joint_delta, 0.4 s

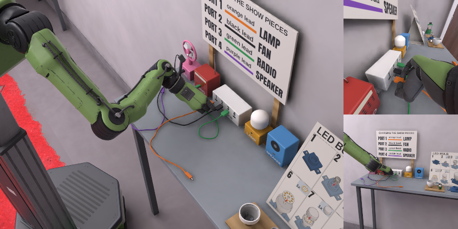R joints -12 51 103 -85 135, 408 -549 28, 49 -21 -85, -34 -94 4, 5, tips 18 32 107, 19 60 109, 7 45 62, -10 43 56. Torso joints 750. Base. Camera -456 -1116 1127, 51 44 -74, 58 -81 -8

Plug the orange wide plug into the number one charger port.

R509496491504493495t501507497i501491496m500500501r500500500 B500500500
